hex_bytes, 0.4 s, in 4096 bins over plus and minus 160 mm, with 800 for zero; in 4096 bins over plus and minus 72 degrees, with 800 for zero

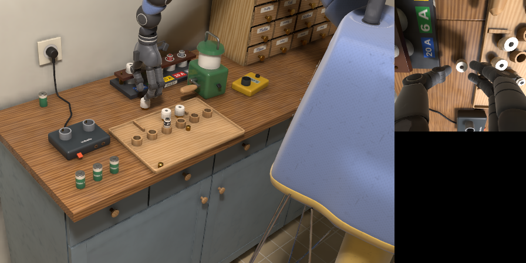R -90 887 1492, 0 100 0, 64 0 -77, 38, tips 0 -31 176, 15 29 178, -15 29 178. Camera 1817, 5 57 82, 100 -9 0

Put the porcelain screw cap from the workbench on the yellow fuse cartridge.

7F08128297FE7FB7CCC02800800800800800800800800800
